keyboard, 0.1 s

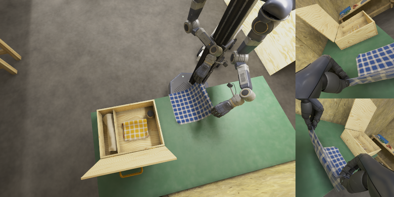R 386 1043 575, -2 98 -18, -66 -14 -74, 0, tips 15 43 123, 21 56 125, 5 54 125, -12 50 121, -28 52 110. L 445 1045 347, -17 98 2, 87 14 48, 0, tips 12 -40 125, 17 -51 126, 4 -49 126, -13 -47 122, -28 -49 109. Base. Camera 2060, 0 92 39, 100 0 0

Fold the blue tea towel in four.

-
